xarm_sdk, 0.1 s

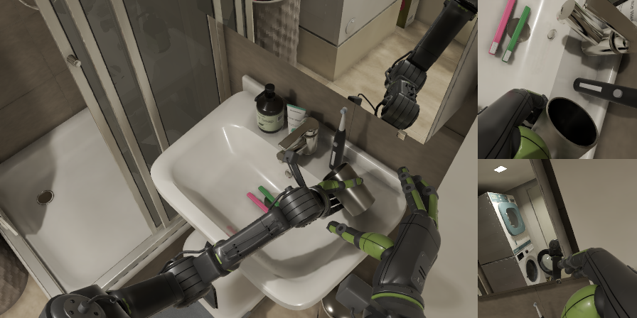R 449 6 1320, 39 82 -41, 91 -26 34, 96, tips 15 -12 123, 21 106 124, 4 106 125, -13 107 122, -28 104 102. L 664 155 963, 92 -32 -24, 4 -52 85, 60, tips 15 -11 124, 21 -86 126, 4 -87 125, -12 -87 121, -27 -82 109. Camera 133 -117 1853, 37 46 -81, 71 -70 -7
right.set_servo_cartesian([448.5, 6.1, 1320.1, 140.9, -57.8, 108.6])
right.set_gripper_position(850)
right.move_thumb(14.9, -12.0, 123.1)
right.move_index(21.1, 105.6, 124.2)
right.move_middle(3.9, 106.3, 125.3)
right.move_ring(-12.6, 106.7, 121.6)
right.move_little(-28.1, 104.3, 102.2)
left.set_servo_cartesian([663.8, 154.6, 962.6, 105.8, -27.6, 63.5])
left.set_gripper_position(535)
left.move_thumb(15.1, -11.0, 124.1)
left.move_index(20.9, -86.1, 125.6)
left.move_middle(4.3, -86.6, 125.3)
left.move_ring(-12.2, -87.1, 121.4)
left.move_little(-27.5, -82.4, 109.5)

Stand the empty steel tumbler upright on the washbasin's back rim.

right.set_servo_cartesian([448.4, 6.3, 1320.2, 140.8, -57.8, 108.7])
left.set_servo_cartesian([676.3, 145.2, 969.8, 109.7, -36.2, 60.4])
left.set_gripper_position(406)
left.move_thumb(15.8, -44.0, 117.1)
left.move_index(20.3, -70.2, 124.6)
left.move_middle(4.7, -71.1, 122.6)
left.move_ring(-12.2, -80.4, 121.6)
